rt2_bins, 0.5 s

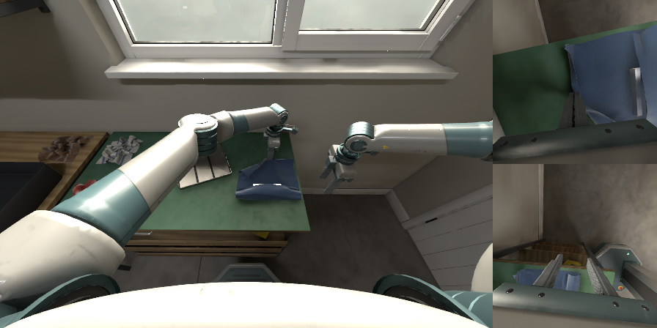R 483 -329 102, 0 0 -100, -100 6 0, 60. L 681 -124 35, -1 0 -100, -100 6 1, 2. Base. Head 0 52. Camera 131 -3 690, 61 0 -79, 0 -100 0

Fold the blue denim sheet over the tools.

0 128 128 128 128 128 128 135 128 128 128 128 128 128 255 128 128 128 128 128
